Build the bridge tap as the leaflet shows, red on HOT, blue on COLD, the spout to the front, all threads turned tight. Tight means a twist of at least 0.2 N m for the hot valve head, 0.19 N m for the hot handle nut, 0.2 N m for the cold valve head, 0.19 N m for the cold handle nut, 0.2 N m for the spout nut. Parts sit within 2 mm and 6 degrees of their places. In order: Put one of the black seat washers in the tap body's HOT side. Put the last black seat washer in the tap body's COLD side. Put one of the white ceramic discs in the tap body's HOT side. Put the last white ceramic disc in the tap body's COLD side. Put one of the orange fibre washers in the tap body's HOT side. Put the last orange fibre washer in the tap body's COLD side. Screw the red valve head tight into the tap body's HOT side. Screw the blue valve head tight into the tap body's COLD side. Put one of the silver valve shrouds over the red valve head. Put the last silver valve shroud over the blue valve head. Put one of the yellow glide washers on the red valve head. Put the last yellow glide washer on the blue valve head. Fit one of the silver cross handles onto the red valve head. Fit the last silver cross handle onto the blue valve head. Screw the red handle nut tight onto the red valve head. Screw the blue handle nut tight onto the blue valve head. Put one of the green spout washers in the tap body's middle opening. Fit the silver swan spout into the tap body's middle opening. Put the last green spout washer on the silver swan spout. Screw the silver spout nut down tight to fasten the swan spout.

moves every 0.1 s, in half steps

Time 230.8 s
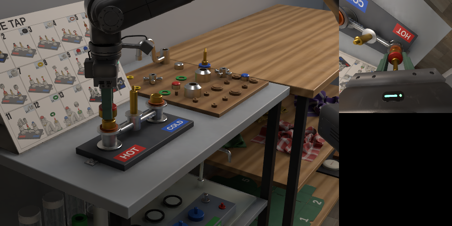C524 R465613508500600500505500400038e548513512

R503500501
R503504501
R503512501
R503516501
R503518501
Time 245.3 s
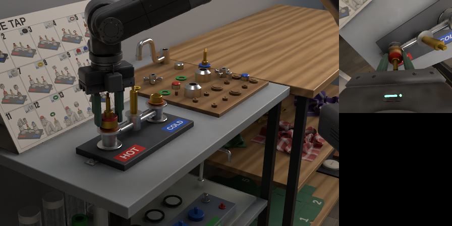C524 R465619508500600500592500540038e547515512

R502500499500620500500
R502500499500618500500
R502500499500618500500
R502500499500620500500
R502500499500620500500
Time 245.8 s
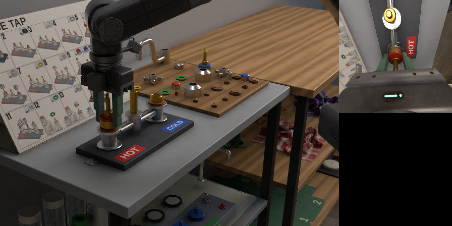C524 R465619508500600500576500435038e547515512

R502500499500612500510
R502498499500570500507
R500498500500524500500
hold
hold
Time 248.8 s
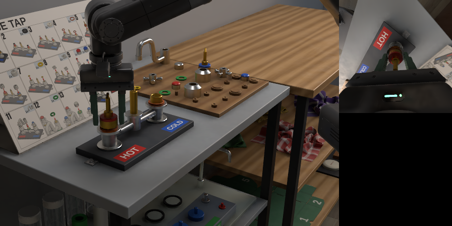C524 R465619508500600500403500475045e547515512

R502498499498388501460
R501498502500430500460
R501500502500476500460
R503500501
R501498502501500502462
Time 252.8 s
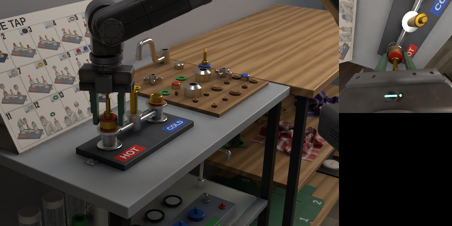C524 R465619508500600500600500502045e547515512

R501498502500382500500
R501500502499382498500
R503500501499380498500
R503498501500380500500
R501498502498382501500
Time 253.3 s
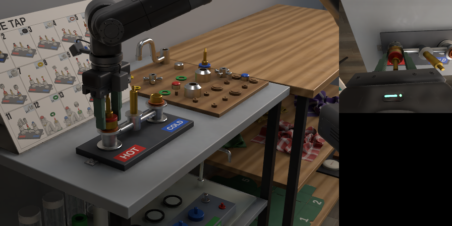C524 R465619508500600500542500591045e547515512

R501498502500382500500
R501498502500382500500
R503498501500380500500
R503500501500380500500
R503498501500382500500
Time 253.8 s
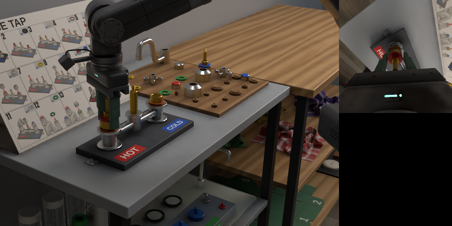C524 R465619508500600500445500584045e547515512

R503498501500382500500
R503498501500380500500
R501498502500380500500
R501498502500382500500
R503500501500382500500
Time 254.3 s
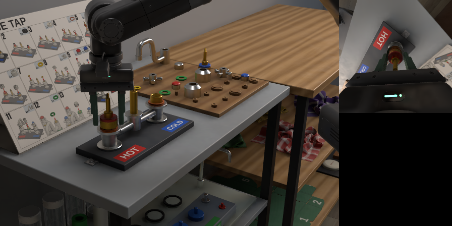C524 R465619508500600500401500487045e547515512

R502500499500380500500
R502498499498380501500
R503498501498390501460
R501498504500432500460
R501498502500476500460
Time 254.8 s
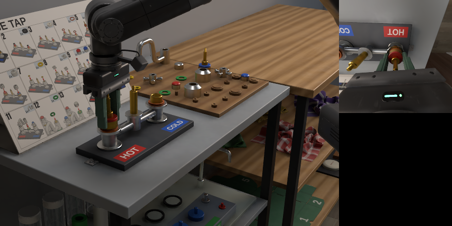C524 R465619508500600500455500411038e546515512

R503498501500496500490
R503498501501508502490
R503498501501550502490
R503498501500594500500
R503498501500616500500
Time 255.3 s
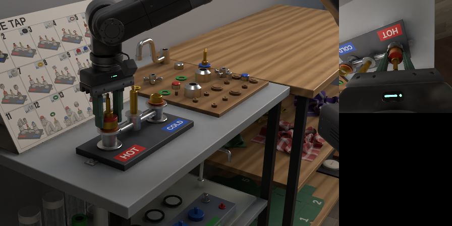C524 R465619508500600500419500441039e547515512

R503498501500620500500
R503498501500620500500
R503498501500618500500
R503498501500618500500
R503498501500620500500
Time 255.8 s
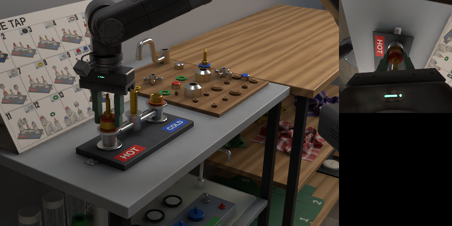C524 R465619508500600501412500547038e547515512

R503498501500620500500
R503498501500620500500
R503498501500620500500
R503498501500620500500
R503498501500618500500
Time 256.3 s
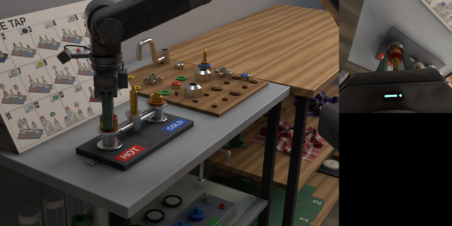C524 R465619508500600500505500600038e546515512

R503498501500618500500
R503498501500620500500
R503498501500620500500
R503498501500620500500
R503498501500620500500
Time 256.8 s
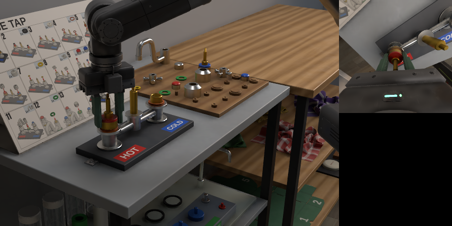C524 R465620508500600500592500539038e546515512

R503498501500620500500
R503498501500618500500
R503498501500618500500
R503498501500612500500
R503498501500574500500
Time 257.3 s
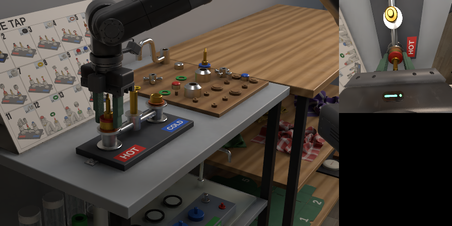C524 R465620508500600500580500440039e547515512

hold
hold
hold
R503498501500512500500
R503498501500522500500
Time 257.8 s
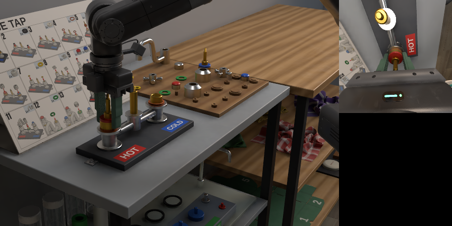C524 R465620508500600500573500432039e547515512

R501498502500518500500
hold
hold
R503500501500540500500
R503500501500570500500
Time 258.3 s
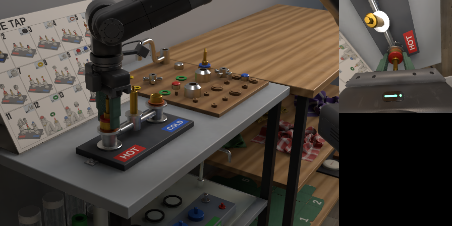C524 R465620508500600500556500417039e547515512

R501498502500552500500
R500498500500520500500
hold
hold
R503498501500502500510
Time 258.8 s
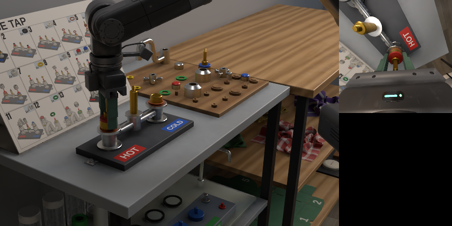C524 R465620508500600500543500410038e546515512

R503498501500502500507
hold
hold
hold
hold
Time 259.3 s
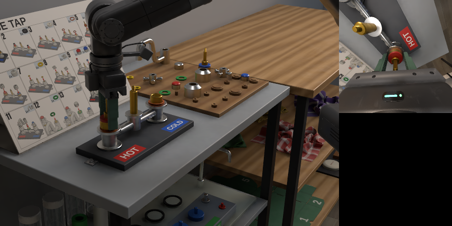C524 R465619508500600500542500409045e547515512

R501494502
R501470502
R503442503500498500500
R507414510500488500500
R511398522500474500500
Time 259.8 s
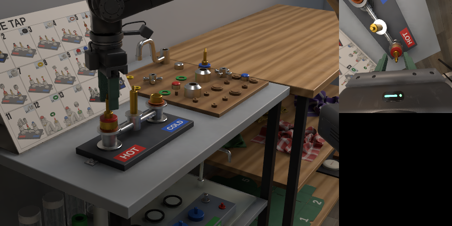C524 R466605510500600500548500412045e550510513

R519402540500444500500
R529422560500416500500
R538456582499400498500
R544486595499392498500
R546506601500390500500
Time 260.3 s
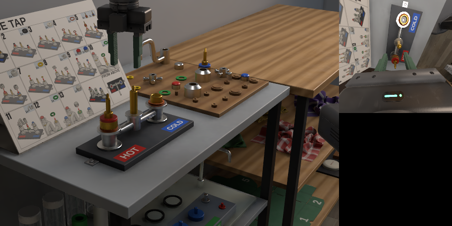C524 R475592530500600500598500478045e560498523

R549512602500390500500
R549514602500390500500
R549514602500390500505
R549514602502390499500
R548514600502390499500
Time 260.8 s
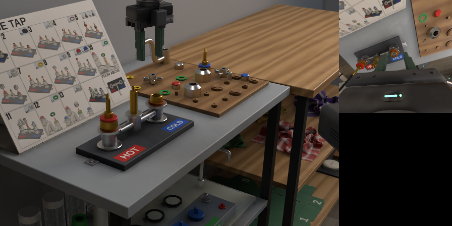C524 R488596558500600500569500572045e566493536

R548514600500390500500
R548514600500388500500
R548514600502388499500
R548514600502390499500
R548512600500390500500
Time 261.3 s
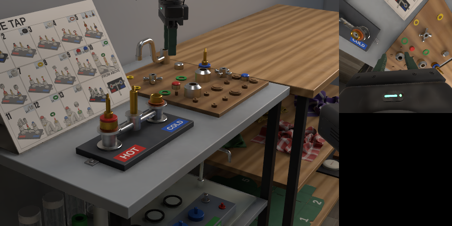C524 R500600585500600500473500596050e569491548

R548512600500390500500
R548514600502390499500
R548514600503390501500
R548514600501390502500
R548514600500390500500
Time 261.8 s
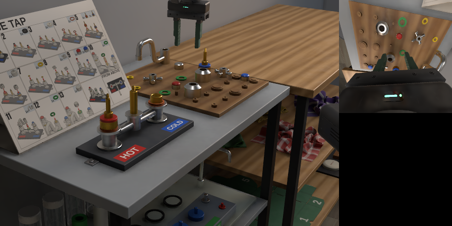C524 R513604613500600499403500526050e572493563

R547514598502390499500
R547512598502392499500
R549514598502406499500
R546516595501426502500
R538520576501454502500
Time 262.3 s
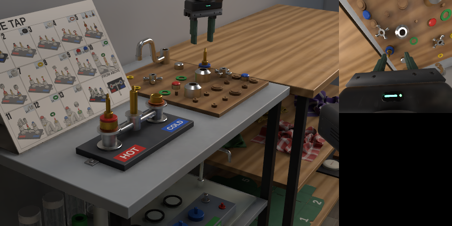C524 R525609640500600499416499445050e574499578

R527522554502480499500
R515512527
hold
hold
hold
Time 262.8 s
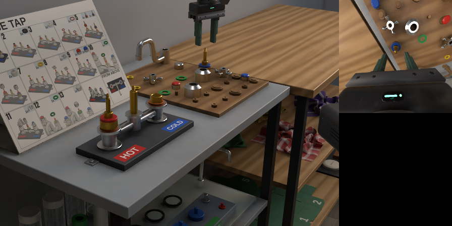C524 R527612645500600500419500441050e574502583

hold
hold
R503500497
R503498495
hold
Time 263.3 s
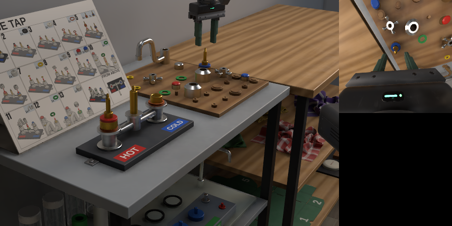C524 R527612645500600500419500441050e574501583

hold
hold
R502522499
R501546497
R503568497
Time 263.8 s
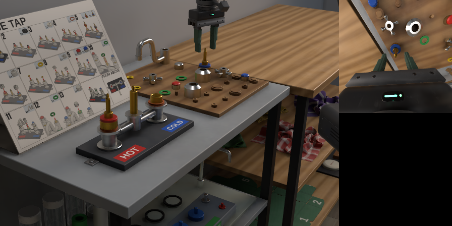C524 R527619644500600500419500441050e572504584

R503576497
R501568497
R501550497
R502528499
R504514499
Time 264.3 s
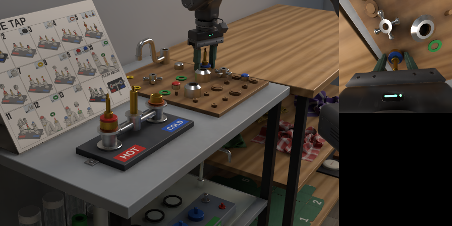C524 R527633644500600500419500441050e567511588

hold
hold
hold
R502498499500500500460
R502498499500500500460
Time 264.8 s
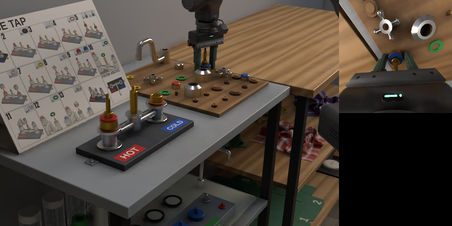C524 R528633644500600500419500441050e567512589

R502498499500500500460
hold
R501498497501500502490
R501498497501500502490
R501498497500500500490
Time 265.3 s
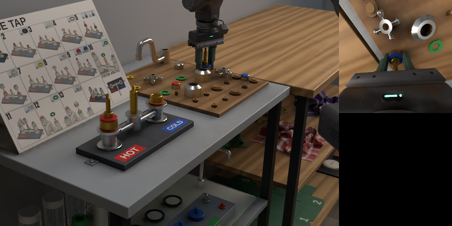C524 R527633644500600500419500441038e567512589

hold
R502498499
hold
hold
R502490499
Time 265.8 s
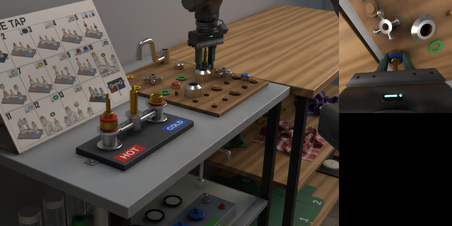C524 R527633644500600500419500441038e567512589

R501482497
R500466494500496500500
R497454482500492500500
R487442458500486500500
R477440432500482500500
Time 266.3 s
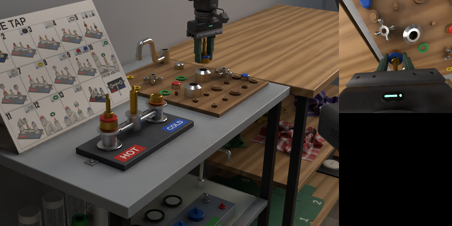C524 R525623638500600500424500435038e569506584

R469448415500480500500
R467462408498478501500
R466472406498478501500
R468478403500478500500
R467484401500478500500
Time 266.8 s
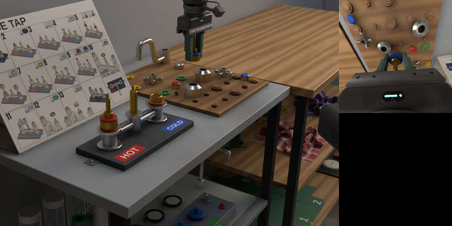C524 R516615613500600500439500421038e570497567

R465486402498480501500
R466488404498480501500
R465490402500478500500
R465492402500478500500
R465492402498478501500
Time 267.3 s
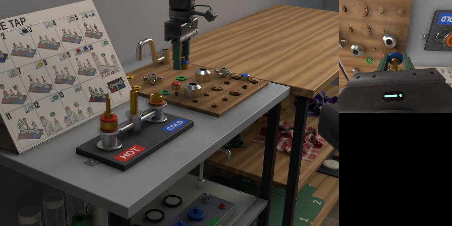C524 R506612586501600500456500410038e567494553

R467492401499478503500
R465492402501480502500
R465492402500480500500
R465494402498478501500
R466496404498478501500
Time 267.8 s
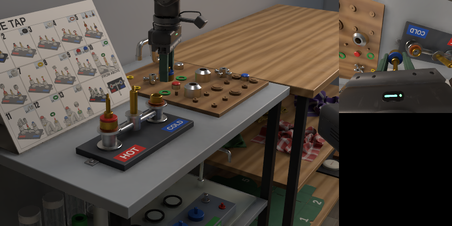C524 R497611562500600500473500404038e565493539

R468500410500482500500
R476506430500486500500
R486512454
R493508479498498501500
hold
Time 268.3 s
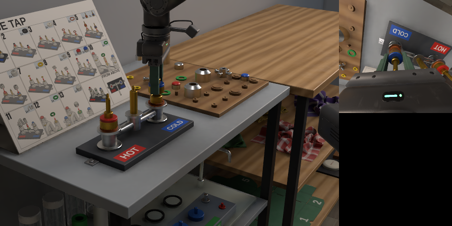C524 R491613545500600500484500401038e562496531

hold
hold
hold
hold
R501498502
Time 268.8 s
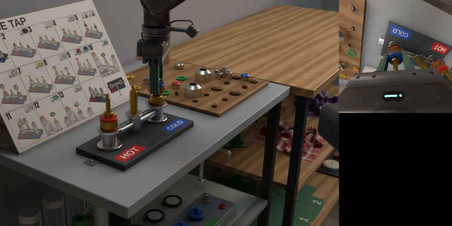C524 R491613545500600499484500401038e561496531

hold
hold
R503498501
hold
hold
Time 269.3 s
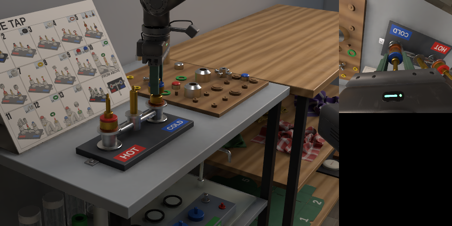C524 R491614545500600499484500401038e561496531

R502502499
R503506501501500502500
R503512501
R503516501
R502518499
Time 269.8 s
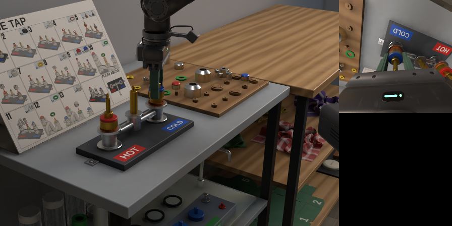C524 R491617546500600500484500401038e560497531

R502516499500506500500
R502508499500546500500
R503502501500588500500
R503502501500608500500
R503502501500612500500
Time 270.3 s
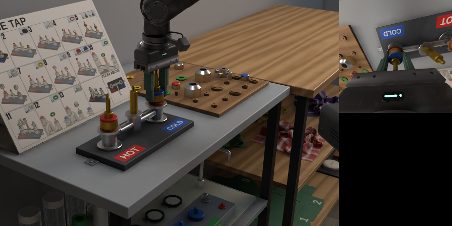C524 R491619545500600500427500431038e559498531

R501502502500614500500
R501502502500614500500
R503502501500612500500
R503502501500612500500
R503502501500612500500
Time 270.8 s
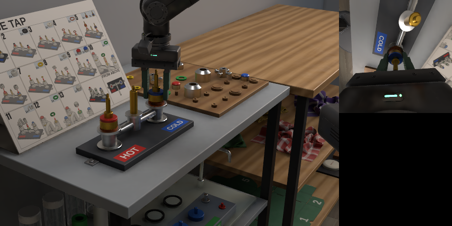C524 R490619545500600500404500529038e559498531

R503502501500612500500
R503502503500614500500
R503502503500614500500
R503502503500612500500
R503502503500612500500
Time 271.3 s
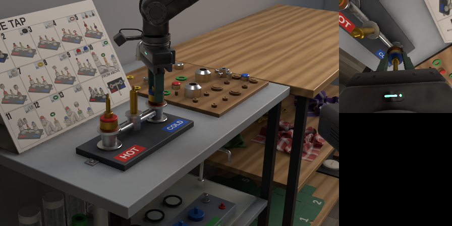C524 R490619545500600500478500597038e559499531

R505502503500614500500
R504502501500614500500
R504502501500612500500
R504502501500612500500
R504502501500614500500
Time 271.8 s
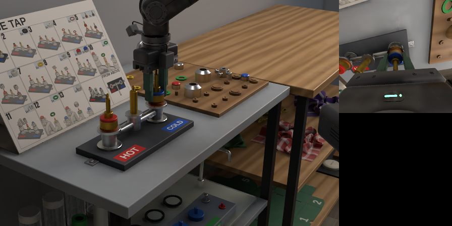C524 R490619546500600500574500567038e559499531

R504502501500614500500
R504502501500612500500
R504502501500612500500
R504502501500612500500
R504502499500612500500
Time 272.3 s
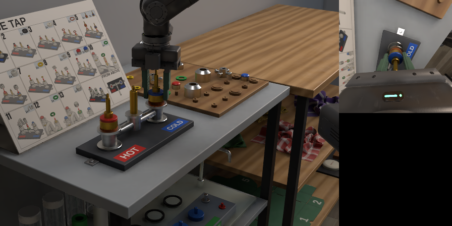C524 R491619546500600500595500469038e559499531

R504502499500614500500
R504502499500614500500
R502502499500612500500
R502502499500604500510
R502502499500566500507
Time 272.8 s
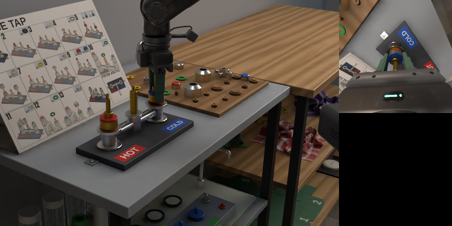C524 R491619546500600500527500404038e559499531

R502502499500524500500
hold
hold
hold
R503498501
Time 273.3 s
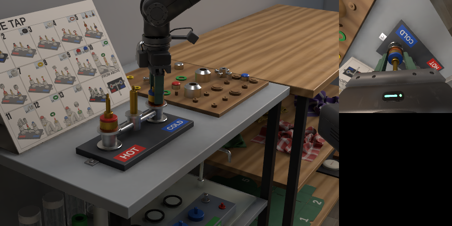C524 R491619545500600500522500403045e559499531

hold
hold
R503498501500452500500
R503498501500402500500
R502498499500382500500
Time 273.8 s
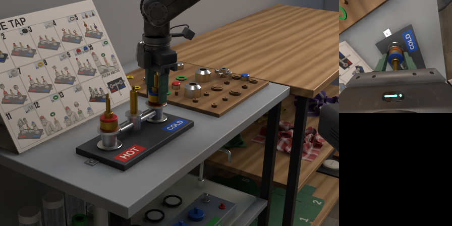C524 R491619546500600500555500417045e559499531

R502498499500380500500
R500498500500380500500
R501498502500380500500
R503498501500380500500
R503498501500382500500
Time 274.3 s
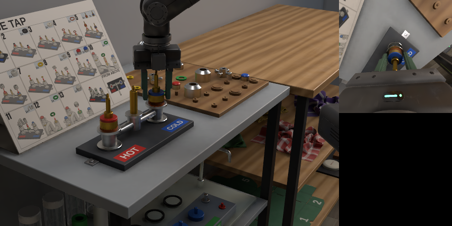C524 R491619546500600500597500525045e559499531

R502496499500382500500
R502498499500380500500
R502498499500380500500
R503498501500382500500
R501498502500382500500
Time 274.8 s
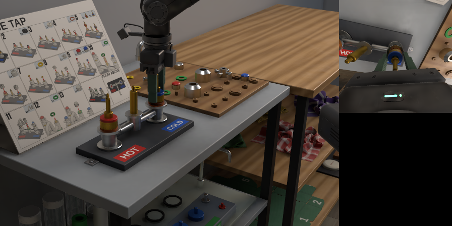C524 R491619546500600500520500598045e559498531

R501498502500380500500
R502500499500380500500
R502500499500380500500
R502498499500380500500
R503498501500382500500
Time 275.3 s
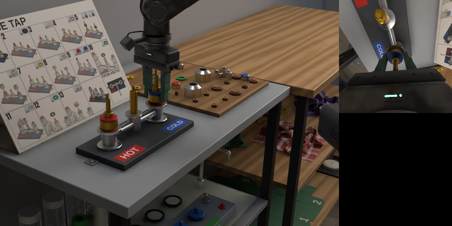C524 R491619546500600500420500560045e559498531

R503498501500382500500
R502498499500380500500
R500500500501380502500
R500500500501390502460
R503498501500432500460
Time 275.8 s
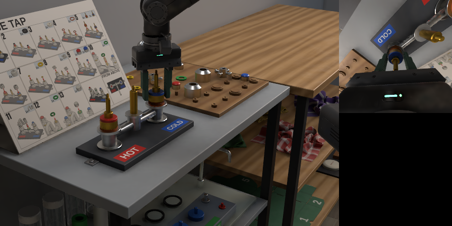C524 R491619546500600500408500460045e559498531

R503498501500474500460
hold
R504498501500500500461
hold
R504498501500510500500
